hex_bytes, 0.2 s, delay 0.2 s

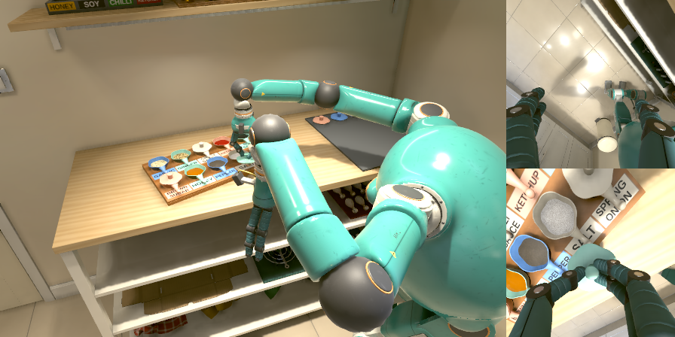R -48 620 1029, 1 100 0, 97 -1 -24, 10, tips 0 -15 144, 12 12 146, -12 11 146. L 17 522 541, -1 100 0, 49 0 87, 126, tips 0 75 145, 12 -74 147, -12 -74 147. Base. Camera 1578, -2 56 83, 100 4 0

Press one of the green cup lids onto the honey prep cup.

800800800800800800FFF800800800800800800800800800800800800800800800000800800800800800800800800800800800800
